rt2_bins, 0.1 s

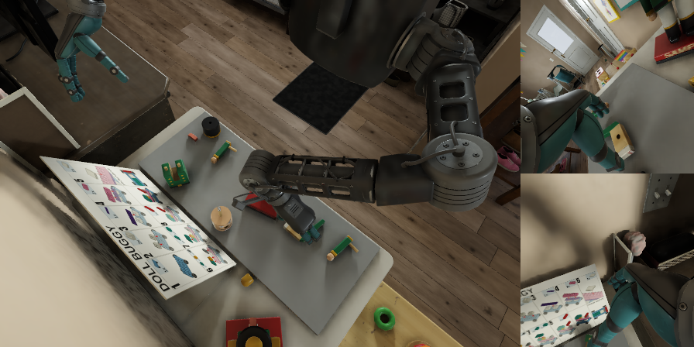R 596 -246 345, 13 58 -80, 76 -58 -30, 96, tips 15 -12 123, 21 106 124, 4 106 125, -13 107 122. L 459 220 66, -20 4 -98, -1 -100 -4, 83, tips 15 2 124, 24 -96 125, 7 -96 126, -10 -40 66. Base. Camera 716 308 817, -36 -31 -88, -67 74 2

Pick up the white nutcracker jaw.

0 128 128 128 128 128 128 0 128 128 128 128 128 128 128 128 128 128 128 128 127 129 121 128 129 128 35 128 128 128 128 128 128 128 128 128 128 128 128 128 128 128
